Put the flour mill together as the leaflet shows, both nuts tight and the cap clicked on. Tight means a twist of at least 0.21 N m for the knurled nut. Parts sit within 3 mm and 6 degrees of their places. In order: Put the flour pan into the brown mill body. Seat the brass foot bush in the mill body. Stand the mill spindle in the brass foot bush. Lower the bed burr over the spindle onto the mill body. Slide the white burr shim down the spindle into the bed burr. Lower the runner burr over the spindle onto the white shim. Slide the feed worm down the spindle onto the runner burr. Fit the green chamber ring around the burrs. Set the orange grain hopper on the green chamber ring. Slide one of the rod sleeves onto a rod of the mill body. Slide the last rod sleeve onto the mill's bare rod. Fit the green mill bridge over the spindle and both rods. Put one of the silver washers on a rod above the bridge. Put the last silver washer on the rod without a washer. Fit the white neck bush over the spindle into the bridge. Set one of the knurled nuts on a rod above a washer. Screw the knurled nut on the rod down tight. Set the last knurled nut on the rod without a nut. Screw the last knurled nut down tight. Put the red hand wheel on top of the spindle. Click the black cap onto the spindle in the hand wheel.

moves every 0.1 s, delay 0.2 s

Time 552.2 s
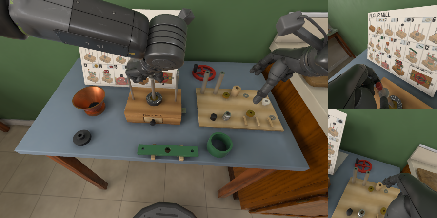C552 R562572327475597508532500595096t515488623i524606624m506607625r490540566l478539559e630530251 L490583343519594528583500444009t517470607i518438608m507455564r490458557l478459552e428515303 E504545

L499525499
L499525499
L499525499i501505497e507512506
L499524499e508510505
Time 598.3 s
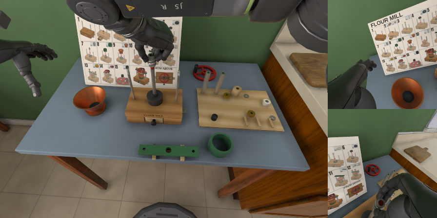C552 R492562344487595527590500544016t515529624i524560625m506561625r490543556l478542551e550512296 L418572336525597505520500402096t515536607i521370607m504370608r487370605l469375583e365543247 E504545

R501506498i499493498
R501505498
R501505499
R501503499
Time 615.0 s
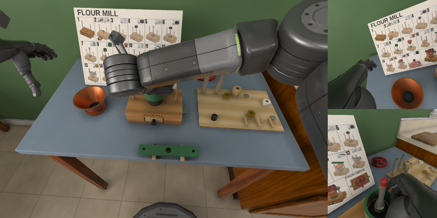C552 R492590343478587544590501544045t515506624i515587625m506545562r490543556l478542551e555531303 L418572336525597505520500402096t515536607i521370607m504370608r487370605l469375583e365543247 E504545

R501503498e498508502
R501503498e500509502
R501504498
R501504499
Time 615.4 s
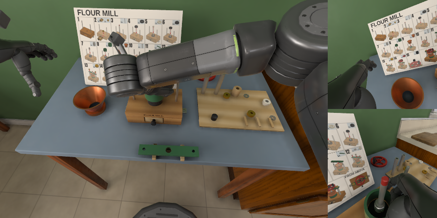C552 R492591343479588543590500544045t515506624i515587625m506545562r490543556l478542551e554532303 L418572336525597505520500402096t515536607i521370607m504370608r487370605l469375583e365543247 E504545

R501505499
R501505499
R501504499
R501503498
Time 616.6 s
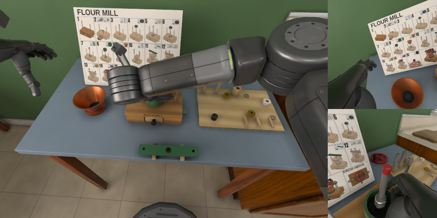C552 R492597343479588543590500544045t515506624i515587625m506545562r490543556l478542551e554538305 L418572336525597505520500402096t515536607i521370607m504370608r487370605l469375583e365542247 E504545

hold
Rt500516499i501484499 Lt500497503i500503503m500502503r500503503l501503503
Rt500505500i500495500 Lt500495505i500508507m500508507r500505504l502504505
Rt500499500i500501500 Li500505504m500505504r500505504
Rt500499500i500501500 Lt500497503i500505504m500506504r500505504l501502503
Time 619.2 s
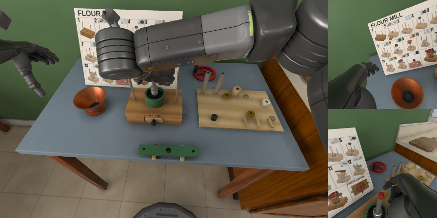C552 R492577343479588543590500544055t515499624i515594625m506543574r490540566l478539560e555523301 L418572336525597505520500402096t515526615i521380615m504379617r488379613l472383592e365543247 E504545

R520474501499494499500 L505503502500501501500
R535485503498490497500 L509510505500502502500
R549498504497485496500 L517520511500503504500
R557505505497483496500 L523528516500504506500
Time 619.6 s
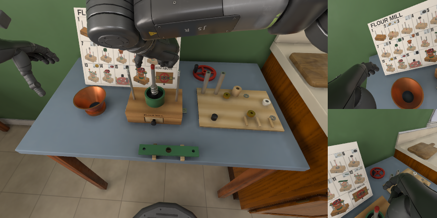C552 R495563343478588541588500547055t515499624i515594625m506543574r490540566l478539560e559513297 L418572336525597505520500402096t515526615i521380615m504379617r488379613l472383592e366542247 E504545

R560508505497482496500 L527535520499505507500
R560509505496482496500 L527536520499505507500e513491535
R559508504496482496500e565521477 L521534515500504505500e512496529
R559509504496482496500 L514530509500502503500
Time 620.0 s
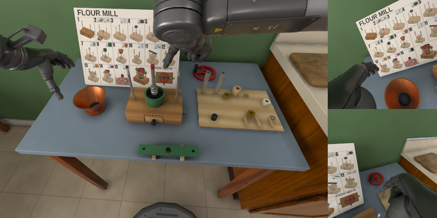C552 R516564345474591532575498566055t515499624i515594625m506543574r490540566l478539560e588516291 L426584343518598502514500401096t515526615i521380615m504379617r488379613l472383592e369536259 E504545

R559508504497482496500 L506522503
R559507505497482496500 L502516500
R558508504497482496500 L500508499
R555508504497483496500
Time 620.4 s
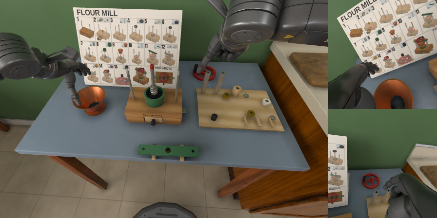C552 R538568347473594521557498582055t515499624i515594625m506543574r490540566l478539560e610525279 L431595346514599501511500401096t515526615i521380615m504379617r488379613l472383592e371537265 E504545

R548507504497485496500
R540505503498488497500
R529503502498491498500e513506483
R519502501499494498500
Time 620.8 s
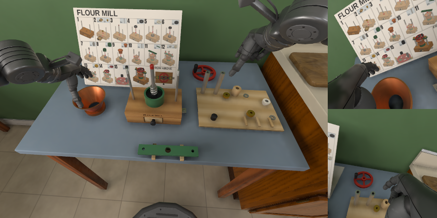C552 R557571349474596511539500592055t515499624i515594625m506543574r490540566l478539560e622532268 L430597346514599501511500401096t515526615i521380615m504379617r488379613l472383592e371537265 E504545

R510500500
hold
R501499499
hold
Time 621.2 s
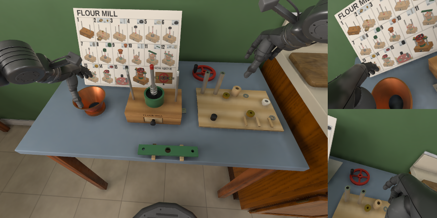C552 R564572349475597508532500595055t515499624i515594625m506543574r490540566l478539560e624532265 L430597347514599502511500401096t515526615i521380615m504379617r488379613l472383592e371537265 E504545

hold
hold
hold
R499499499
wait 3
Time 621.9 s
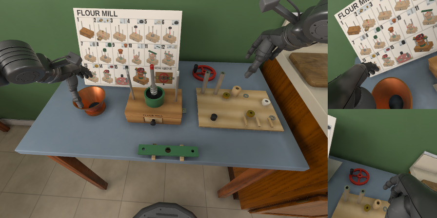C552 R564572349476597508532500595055t515499624i515594625m506543574r490540566l478539560e624532265 L430597346514599501511500401096t515526615i521380615m504379617r488379613l472383592e371537265 E504545

hold
Rt500499500i502502500m500500504
Rt500495500i504506500m499502521
Rt500492499i506507500m499522542
Rt500491499i506506500m500555544
Ri505505499m501553527
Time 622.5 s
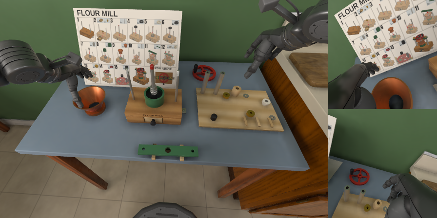C552 R564572349476597508532500595061t515495624i518599625m506543589r490540566l478539560e624532265 L430597346514599501511500401096t515526615i521380615m504379617r488379613l472383592e371537265 E504545

Rm501536508
Rm501517500
hold
hold
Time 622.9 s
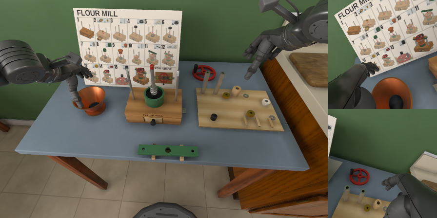C552 R564572349476597508532500595096t515488623i523603625m506600626r490540566l478539560e624532265 L430597346514599501511500401096t515526615i521380615m504379617r488379613l472383592e371537265 E504545

L500505499i500499500r500501501
L500511499t500499500i500500501m500501500
L500518499
L500520499
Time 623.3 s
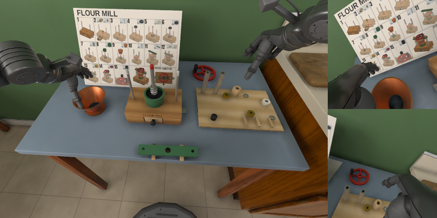C552 R564572349476597508532500595096t515488623i523603625m507606626r490540566l478539560e624532265 L430598347514599502511500401096t515526615i521380615m504380617r488379613l472383592e371537265 E504545

L500519499i500501500e500509504
L500515499e499510502
L500508499e499507501
Le499503500
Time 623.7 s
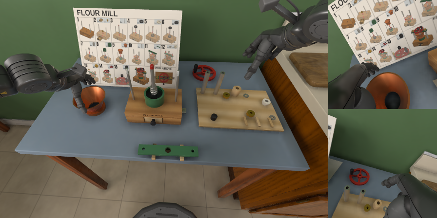C552 R564572349476597508532500595096t515488623i523603625m507606626r490540566l478539560e624532265 L430606346514599501511500401096t515525615i521381616m504380617r488380613l472383592e371540266 E504545

hold
Lt500498502i500503502m500502502r500503502l500502502
Lt500496503i500505503m500504503r500505504l500504504
Li500505503m500504503r500505503
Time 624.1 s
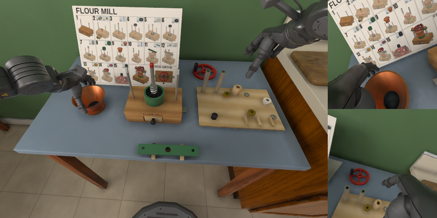C552 R564571348476597508532500595096t515488623i523603625m507606626r490540566l478539560e624532265 L430606346514599502511500401096t515525615i521381616m504380617r488380614l472383592e371540266 E504545

Lt500497502i500504503m500505503r500506503l500505504
Lt500498501i500504503m500505503r500506503l500505504
Lt500498501i500505503m500505503l500504503
Lt500498501i500503502m500504503r500504502l500504503
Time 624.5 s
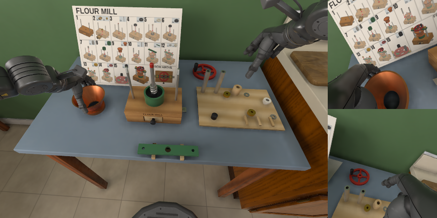C552 R564571349476597508532500595096t515488623i523603625m507606626r490540566l478539560e624532265 L430606346514599502511500401096t515521618i521387620m504387621r488388618l472389598e371540266 E504545

Lt500497502i500501500m500504503r500504502l500506504
Lt500499501m500505502l500506504
Lt500500499m500506501r500503501l501505503
Lt500500499m500506500r500506501l501503502
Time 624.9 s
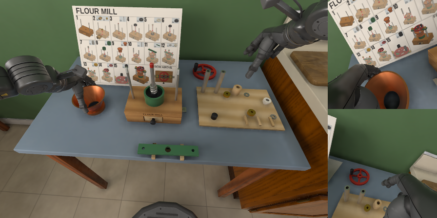C552 R564571349476597508532500595096t515488623i523603625m507606626r490540566l478539560e624532265 L430606346514599502511500401096t515519619i521388621m504391625r488393621l472395602e371540266 E504545

Lt500495502i500502501m500499500r500502500l501500500
Lt500488505i500504502m500500501l500499499
Lt500483505i500507502m500501500
Lt500483505i500508503m500505501
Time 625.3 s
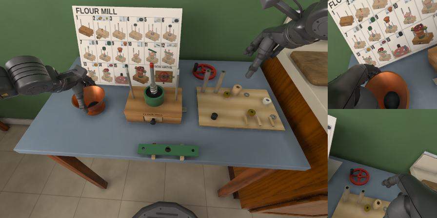C552 R564571349476597508532500595096t515488623i523603625m507606626r490540566l478539560e624532265 L430606346514599501511500401096t515518620i521388621m504394625r488396621l473398604e371540266 E504545

Lt500485503i500510503m500506501
Lt499487503r500503501
Lm500507501
Lt499488502
hold
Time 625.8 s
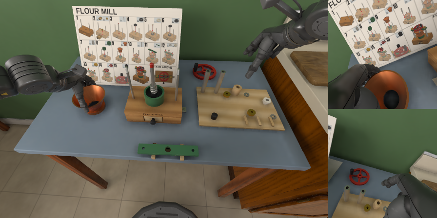C552 R564571349476597508532500595096t515488623i523603625m507606626r490540566l478539560e624532265 L430606346514599501511499401096t516515622i521387620m504393625r488396621l473401605e371540266 E504545

L500496500
L500489500
L503479500t497489502i500512504
L507469498
L514459497
L522451497
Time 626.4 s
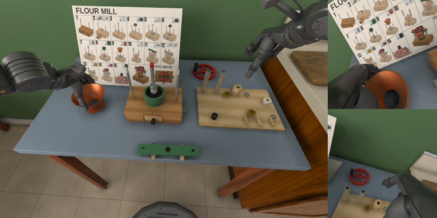C552 R564571349476597508532500595096t515488623i523603625m507606626r490540566l478539560e624532265 L430603346514599501511499401096t516514622i521387620m504393625r487396621l473401605e371540265 E504545

L527446497
L529444497
L529444497t497490502m501508502r501503501e515471513
L529444497e517469513
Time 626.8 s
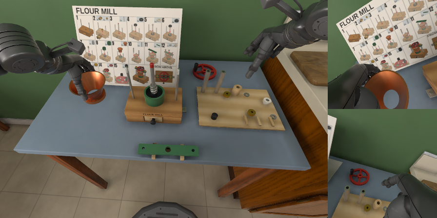C552 R564571348476597508532500595096t515488623i523603625m507606626r490540566l478539560e624532265 L437587345514599502511500401096t516514622i521387620m504393625r487396621l473401605e373534267 E504545

L530445497e519468513
L530448496e522469513
L534452497
L539459496
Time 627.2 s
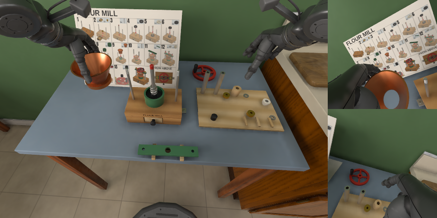C552 R564572349476597508532500595096t515488623i523603625m507606626r490540566l478539560e624532265 L449565345514599502511500401096t515515622i522388620m505393625r488396622l473400605e381522274 E504545

R500499499 L546469495t501485503i499509504m499509500r499501500l499498499
L553478495t502482503i499511504m499510499r499500500l499502501
L553485496t502498500i500507501m499499499r499500499l499503502
L536492497501501500500t501500499i500504500m500501500r500503499l500505502
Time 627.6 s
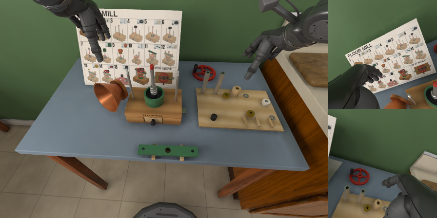C552 R564572349476597508532500595096t515488623i523603625m507606626r490540566l478539560e624532265 L465551344514599501511500401086t514501625i521399625m504403626r488398622l473400605e393511281 E504545

Li500500499m500505500r500504500l500505502
Lt500497500i500503500m500505500r500505500l500502501
Lt499495500i500504500m500504500r500505500l500504502
L499499499500500500500m500505500r500505500l500508501
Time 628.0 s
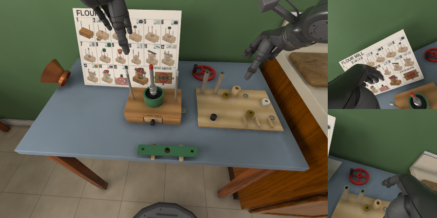C552 R564572349475597508532500595096t515488623i523603625m507606626r490540566l478539560e623532265 L476548343513599502511501401078t516498624i521405626m504406626r487401621l472406607e399508284 E504545

Lt500497500i500503500r500505500l500503501
Lt500496500i500503500m500505500r500505500l500505500
Li500504500m500505500r500505500l500505500
Lt500497500i500503500m500505500r500505500l500505500
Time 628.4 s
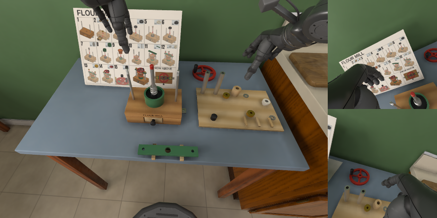C552 R564572349475597508532500595096t515488623i523603625m507606626r490540566l478539560e624532265 L476548343513599502511501401067t515493625i521410626m504413626r487407622l472413609e400508285 E504545

R499499499 Lt500496500i500504500m500505500r500505500l500504500
Lm500505500r500505500l500505500
Lt500496500i500504500m500505500r500505500
Lt500496500i500504500m500506500r500505500l500504500
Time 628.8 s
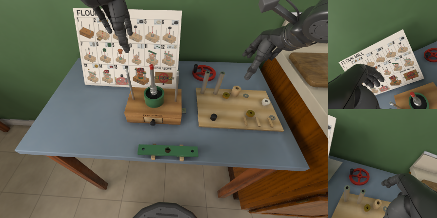C552 R564572349475597508532500595096t515488623i523603625m507606626r490540566l478539560e624532265 L476548343513599502511501401058t515489625i521414626m504419626r488414622l472418609e400508285 E504545

Lt500496500i500504500m500506500r500505500l500505500
Lt500496500i500504500m500506500r500505500
Lt500496500i500505500m500506500r500505500l500505500
Lt500496500i500505500m500506500r500505500l500505500
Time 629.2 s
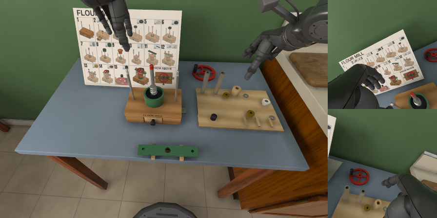C552 R564572349475597508532500595096t515488623i523603625m507606626r490540566l478539560e624532265 L476548343513599502511501401047t515485625i521419626m504426626r488420622l472425609e400508285 E504545

Lt500496500i500506500m500506500r500505500l500505500
Lt500495500i500506500m500506500r500505500l500505500
Lt500495500i500506500m500506500r500505500l500506500
Lt500495500i500506500m500506500r500505500l500506500
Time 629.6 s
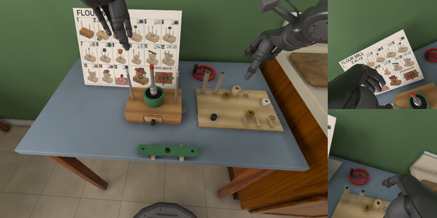C552 R564572349475597508532500595096t515488623i523603625m507606626r490540566l478539560e624532265 L476548343513599502511501401034t515479625i521426626m504434626r488427622l472432609e400508285 E504545

Lt500495500i500506500m500506500r500505500l501506500
Lt500495500i501506500m500506500r500505500l501506500
Lt500494500i501506500m500506500r500505500l500506500
Lt500494500i500507500m500506500r500505500l500505500
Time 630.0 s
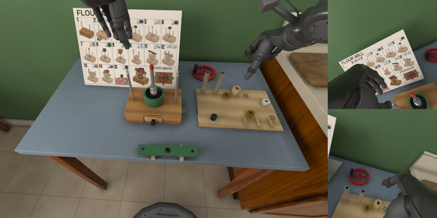C552 R564572349475597508532500595096t515488623i523603625m507606626r490540566l478539560e624532265 L476548343513599502511501401022t515474625i520433626m504441626r488433622l472438609e400508285 E504545

Lt500494500i500507500r500505500l500505500
Lt500494499i500507499m500503499r500505500
Lt500494499i500507499r500505500 E501501
Lt500495500i500506500r500505500 E516507
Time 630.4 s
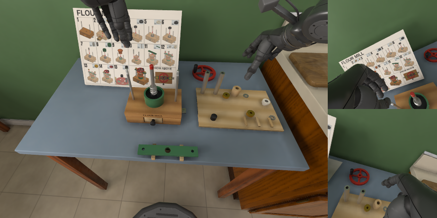C552 R564572349475597508532500595096t515488623i523603625m507606626r490540566l478539560e624532265 L476548343513599502511501401006t515466625i521442626m504449626r488440622l472446610e400508285 E504545

Lr500505500 E544520
Lt500496500r500505500 E580537
Lt500497499i499503499m500501500 E611552
Lt501491497i499506498m500502499 E628559
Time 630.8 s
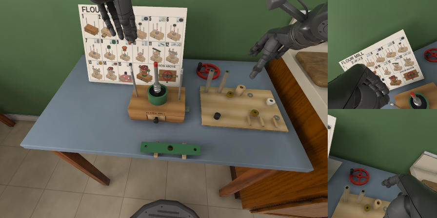C554 R574572344476597510540500592096t515488623i523603625m507606626r490540566l478539560e627532255 L486547345514599501502501400000t515461625i521448626m504450625r488446622l472447609e405507294 E509547

Lt501486494i499509496m500504498 E627559
Lt502485494i499509496 E609550
E575535
Lt502488495
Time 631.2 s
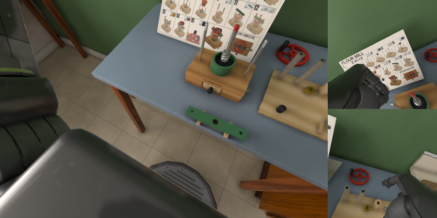C564 R616568305483597519575500566096t515488623i523603625m507606626r490540566l478539560e626528202 L537544343513599495459501409000t515458624i521449626m504451625r488449622l472447609e441504331 E534559

Li500509497
Li500508497
Lt502489495
hold
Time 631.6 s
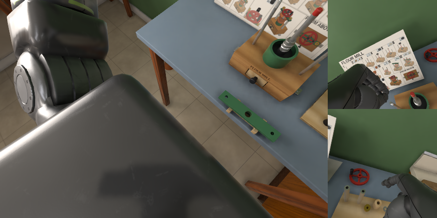C570 R630567276488597523589500545096t515488623i523603625m507606626r490540566l478539560e614527174 L564543333511599492438501422000t514457623i521449626m504451624r488449622l472447609e468503345 E548566

Lt501490495
Li499507497
R497495497 L494500501500499500500t500499499i500498500m500495501r499493502l498493502
R494490494 L487502504500498500500t499524504i502474504m499473505r498473504l496474502
R489479489 L473505508500497500500t499547503i503458502m498453503r499459502l498461498
R483470484 L461508512501495501500t500551499i500458498m501456499r500460499l501463493
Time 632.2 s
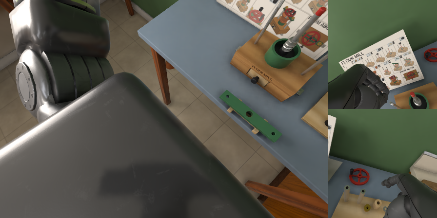C570 R630566274488597523590500544096t515488623i523603625m507606626r490540566l478539560e613527172 L564543333511599492438500422000t514458622i522447626m504448625r487444623l471442611e467503346 E549566

R479461480 L450510516501493502500t501533496i498470495r502476497l502481494
R476457476 L445512518501493502500t501514497m502488497r502487497l503490495
R476456476 L443513519501492502500i499494498r501494498l502494497e450520503
R477457476 L443513519501492502500t501500500l501496498e449524501
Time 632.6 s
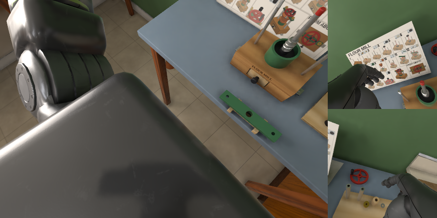C570 R625557269489597523590500544096t515488623i523603625m507606626r490540566l478539560e612525169 L552546337510599493442501418092t514508624i522401626m504401626r487402624l470403606e458506348 E549566

R480462479 L443513519501492502500r500498499l500498499e450527498
R483468482 L443513519501492502500t500499500e450533496
R487476487 L444513519501492502500i500501500e452536493
R491483490 L443514519500492503500i500501501e455539490
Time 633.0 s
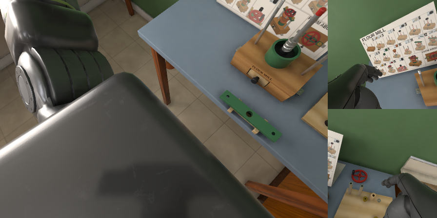C570 R618542261489597524590500544096t515488623i523603625m507606626r490540566l478539560e609521163 L531551344509599496451501413096t515511623i521395624m504396625r488396622l472398603e439516348 E549566

R495489494 L443514519500492503500
L443515519500492503500
L445515519501493502500
L445515519501493502500
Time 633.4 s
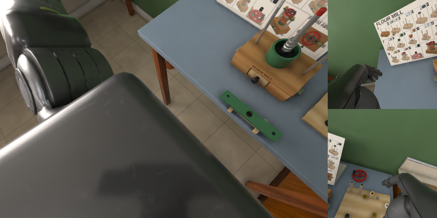C570 R614535257489597523590500544096t515488623i523603625m507606626r490540566l478539560e608519162 L510557351507600497460500408096t515511623i521395625m504396625r488395621l472397603e421530345 E549566

L445516519501492503500
L445516518501492503500
L445516518500492503500e472540466
L445516519500492502500e475534463
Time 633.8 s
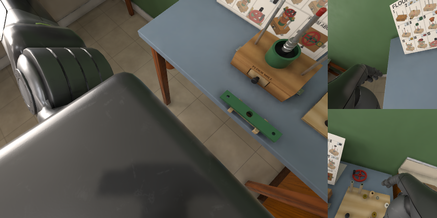C570 R614534257488597523590500545096t515488623i523603625m507606626r490540566l478539560e608518162 L486563360505600499471500404096t515511623i521396625m504396625r488395621l472397603e405554333 E549566

L446516519500492503500e477528463
L448515518501492502500e479521462
L453514516501493502500
L460511513501494502500
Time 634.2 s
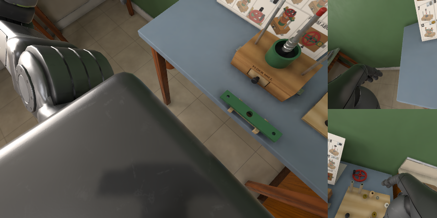C570 R614534257488597523590500545096t515488623i523603625m507606626r490540566l478539560e608518162 L468569366503600499479499402096t515511623i521396625m504396625r488395621l472397603e398563323 E549566

L470508510501496502500
L480506507500497502500
L490503504500498501500
hold
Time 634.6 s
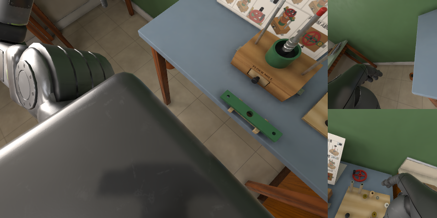C570 R614534257489597523590500544096t515488623i523603625m507606626r490540566l478539560e608518162 L452574371501600500487500401096t515511623i521396625m504396625r488395621l472397603e393568312 E549566

L500499501
hold
hold
hold
hold
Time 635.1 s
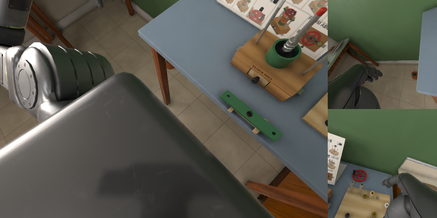C570 R614534257489597523590500544096t515488623i523603625m507606626r490540566l478539560e608518162 L449575372500600500489500401096t515511623i521396625m504396625r488395621l472397603e392569310 E549566

R502500500
R503501500 L502499500
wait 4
B500502499
B498508497
